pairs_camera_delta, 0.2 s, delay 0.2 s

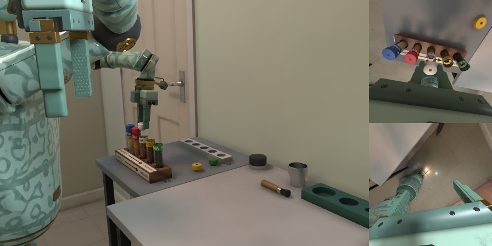R -133 -33 427, 3 97 25, 4 24 -97, 110. L -142 4 1241, -7 98 19, 54 20 -82, 31. Base. Camera 1261, -3 -97 -25

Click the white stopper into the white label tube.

R: position x=-1 y=+0 z=+0 | L: position x=+0 y=+6 z=+1 rotation rx=-0.2 ry=+0.0 rz=-0.1 grip=-10 | base forward=+0 left=+0 turn_left=+0.0
